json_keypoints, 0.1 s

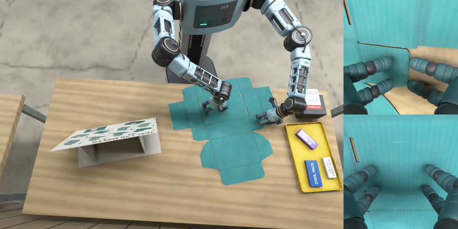R 494 -47 795, 0 0 -100, 0 100 0, 70, tips 19 -43 129, 19 43 129, -19 43 129, -19 -43 129. L 609 196 776, 0 -29 -96, 0 96 -29, 19, tips 19 17 108, 19 -18 109, -19 -18 109, -19 17 108. Base. Camera 839 -349 1857, -32 6 -95, 19 98 0
{"right": {"points": [493.5, -47.4, 915.1, 493.7, -92.2, 795.1, 493.8, -2.4, 795.1], "thumb": [18.6, -43.3, 129.0], "index": [18.6, 42.7, 129.1], "middle": [-18.6, 42.7, 129.2], "ring": [-18.6, -42.9, 129.1]}, "left": {"points": [608.8, 230.9, 891.2, 609.3, 214.7, 770.7, 609.4, 177.4, 782.0], "thumb": [18.6, 17.3, 108.1], "index": [18.6, -17.9, 109.2], "middle": [-18.6, -18.0, 109.3], "ring": [-18.6, 17.2, 108.2]}, "base": [0.0, 0.0, 0.000]}

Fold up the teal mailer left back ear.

{"right": {"points": [493.8, -46.9, 906.8, 493.5, -91.8, 786.8, 493.5, -2.0, 786.8], "thumb": [18.6, -42.3, 129.2], "index": [18.6, 43.6, 129.3], "middle": [-18.6, 43.6, 129.3], "ring": [-18.6, -43.8, 129.2]}, "left": {"points": [607.5, 222.6, 890.5, 607.8, 207.8, 769.5, 608.0, 167.1, 782.0], "thumb": [18.6, 20.8, 111.6], "index": [18.6, -17.8, 109.6], "middle": [-18.6, -17.8, 109.6], "ring": [-18.6, 20.2, 111.1]}, "base": [-0.1, 0.1, 0.000]}
